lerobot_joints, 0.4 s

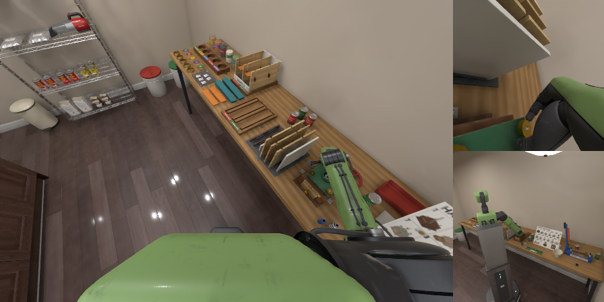R joints 2 37 87 -61 16, 469 -503 130, -14 -45 -88, 96 -29 0, 17, tips 15 24 125, 15 70 125, 7 43 74, -10 40 66. Torso joints 922. Base. Head 0 58. Camera 118 -1 803, 53 0 -85, 0 -100 0
{"j1.pos": 2.2, "j2.pos": 36.5, "j3.pos": 87.1, "j4.pos": -61.2, "j5.pos": 15.5, "grip.pos": 18, "thumb_x.pos": 15.3, "thumb_y.pos": 24.5, "thumb_z.pos": 124.8, "index_x.pos": 15.3, "index_y.pos": 69.7, "index_z.pos": 125.4, "middle_x.pos": 6.5, "middle_y.pos": 43.4, "middle_z.pos": 73.8, "ring_x.pos": -10.0, "ring_y.pos": 40.4, "ring_z.pos": 65.8, "t1.pos": 922.2, "forward.pos": 0.0, "left.pos": 0.0, "turn_left.pos": 0.0, "pan.pos": 0.0, "tilt.pos": 57.9}

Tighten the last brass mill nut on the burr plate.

{"j1.pos": 2.3, "j2.pos": 36.5, "j3.pos": 87.0, "j4.pos": -61.2, "j5.pos": 15.7, "grip.pos": 9, "thumb_x.pos": 15.3, "thumb_y.pos": 31.5, "thumb_z.pos": 124.8, "index_x.pos": 15.3, "index_y.pos": 64.7, "index_z.pos": 125.4, "middle_x.pos": 6.5, "middle_y.pos": 43.8, "middle_z.pos": 73.5, "ring_x.pos": -10.0, "ring_y.pos": 40.4, "ring_z.pos": 65.9, "t1.pos": 922.2, "forward.pos": 0.0, "left.pos": 0.0, "turn_left.pos": 0.0, "pan.pos": 0.0, "tilt.pos": 57.9}
